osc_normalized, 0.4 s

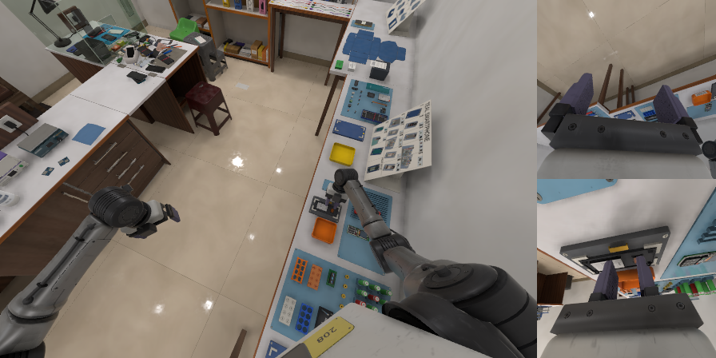R 320 -442 43, -28 31 -91, -77 -64 2, 31. L 489 209 328, 0 0 -100, 0 -100 0, 94. Base. Camera 215 -30 890, 39 -22 -89, -48 -88 0

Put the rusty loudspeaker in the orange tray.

[-0.165, 0.053, 0.010, 0.021, -0.018, 0.000, 0.51, 0.000, 0.000, 0.000, 0.000, 0.000, 0.000, -1.00, 0.000, 0.000, 0.000]
